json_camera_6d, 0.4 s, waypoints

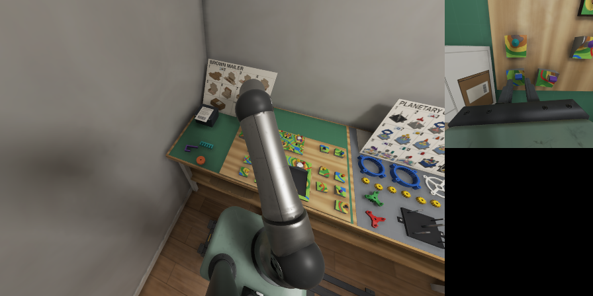R 155 -153 890, 0 55 84, -27 81 -52, 25. Base. Camera 724, 0 -55 -84
{"arm": {"position": [0.155, -0.153, 0.890], "rotation": [0.962, 0.226, -0.150, -0.272, 0.807, -0.525], "gripper": 0.025}, "base": [0.000, 0.000, 0.000]}

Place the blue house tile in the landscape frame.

{"arm": {"position": [0.157, -0.143, 0.904], "rotation": [0.965, 0.218, -0.145, -0.262, 0.810, -0.525], "gripper": 0.025}, "base": [0.000, 0.000, 0.000]}
